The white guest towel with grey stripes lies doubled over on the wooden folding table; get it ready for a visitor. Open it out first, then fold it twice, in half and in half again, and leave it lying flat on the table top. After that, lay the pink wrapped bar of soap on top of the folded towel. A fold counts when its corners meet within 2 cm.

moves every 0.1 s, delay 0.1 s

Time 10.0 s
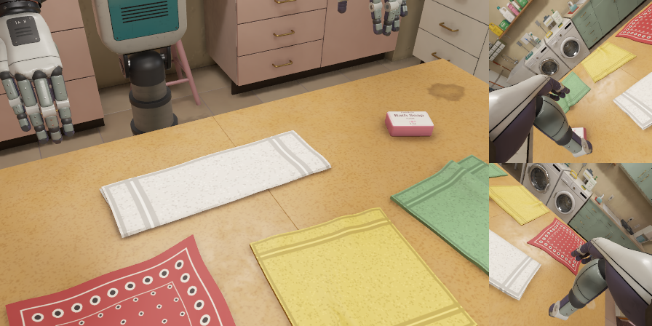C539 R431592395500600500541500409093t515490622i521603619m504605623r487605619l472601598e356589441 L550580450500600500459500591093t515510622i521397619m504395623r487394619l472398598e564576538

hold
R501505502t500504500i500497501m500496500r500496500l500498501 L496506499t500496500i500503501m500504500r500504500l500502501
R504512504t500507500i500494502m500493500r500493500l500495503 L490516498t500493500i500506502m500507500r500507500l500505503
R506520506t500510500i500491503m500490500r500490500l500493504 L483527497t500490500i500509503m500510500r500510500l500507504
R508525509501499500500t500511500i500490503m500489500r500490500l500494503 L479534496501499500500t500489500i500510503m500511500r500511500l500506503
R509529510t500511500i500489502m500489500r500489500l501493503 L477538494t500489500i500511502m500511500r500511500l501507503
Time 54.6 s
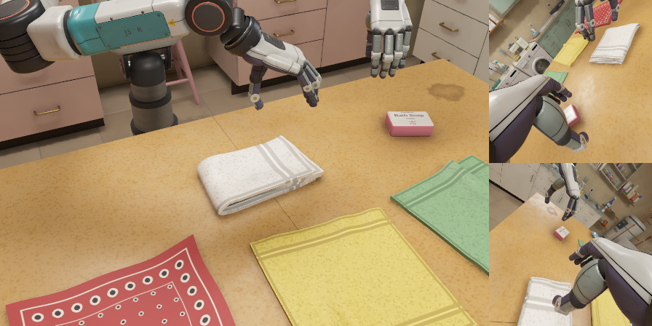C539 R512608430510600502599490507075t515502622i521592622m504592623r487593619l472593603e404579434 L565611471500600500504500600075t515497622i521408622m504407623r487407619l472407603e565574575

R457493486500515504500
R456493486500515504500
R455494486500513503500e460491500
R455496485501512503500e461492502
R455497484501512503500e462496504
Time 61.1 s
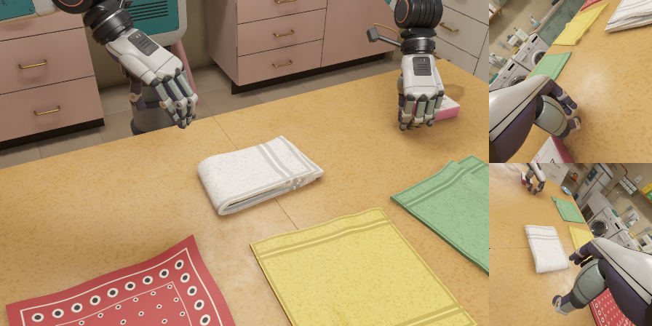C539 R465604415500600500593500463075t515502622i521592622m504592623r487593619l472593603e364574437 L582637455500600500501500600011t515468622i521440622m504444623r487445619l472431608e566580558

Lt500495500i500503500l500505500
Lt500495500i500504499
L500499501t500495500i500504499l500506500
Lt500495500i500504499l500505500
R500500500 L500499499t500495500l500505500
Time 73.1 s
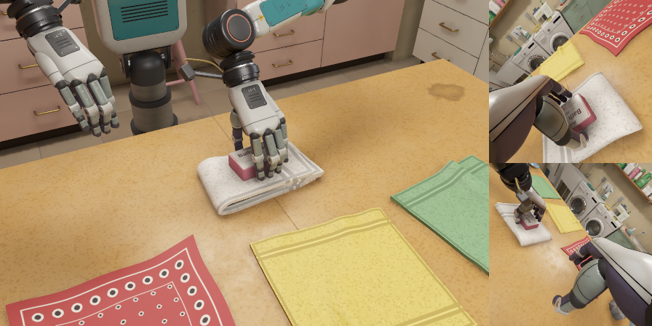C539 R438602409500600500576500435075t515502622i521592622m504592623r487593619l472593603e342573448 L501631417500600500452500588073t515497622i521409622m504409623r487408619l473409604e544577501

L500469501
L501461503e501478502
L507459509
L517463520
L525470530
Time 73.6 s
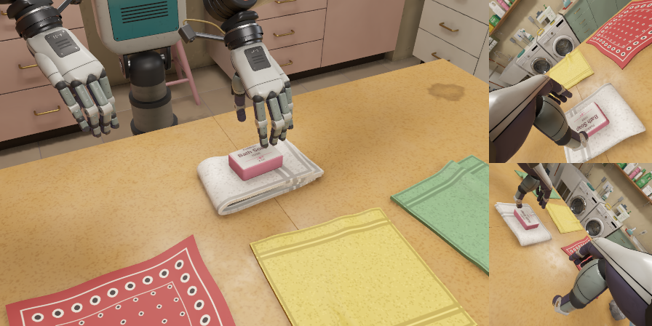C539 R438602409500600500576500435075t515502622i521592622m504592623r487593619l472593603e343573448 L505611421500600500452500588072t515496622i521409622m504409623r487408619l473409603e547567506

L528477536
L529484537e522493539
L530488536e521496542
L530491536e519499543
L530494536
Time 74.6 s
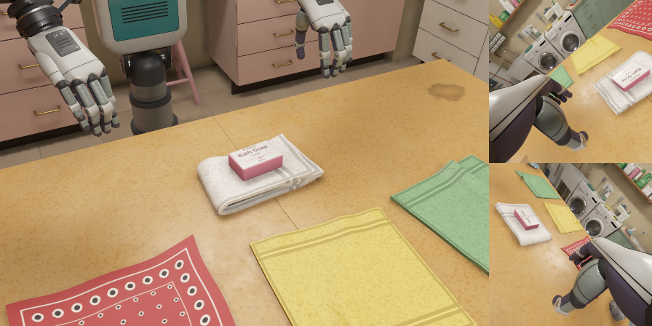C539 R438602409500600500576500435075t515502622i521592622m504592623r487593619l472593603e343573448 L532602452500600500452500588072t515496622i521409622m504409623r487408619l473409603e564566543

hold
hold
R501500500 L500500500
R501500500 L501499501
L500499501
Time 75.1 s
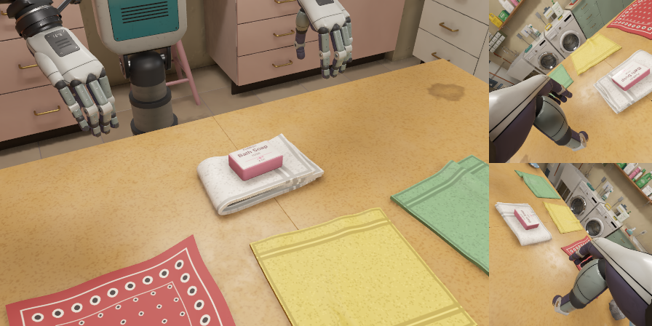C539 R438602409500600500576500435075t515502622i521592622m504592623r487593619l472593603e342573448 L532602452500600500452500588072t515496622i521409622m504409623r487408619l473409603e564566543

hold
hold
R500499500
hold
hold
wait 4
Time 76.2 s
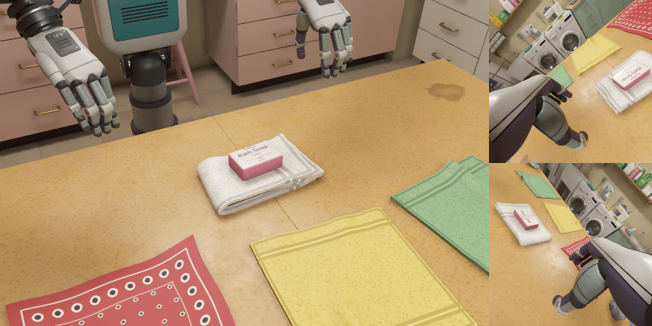C539 R438602409500600500576500435075t515502622i521592622m504592623r487593619l472593603e343573448 L532602452500600500452500588072t515496622i521409622m504409623r487408619l473409603e564566544

L500499501
hold
L499500499
L499499499
hold
R500500501
done
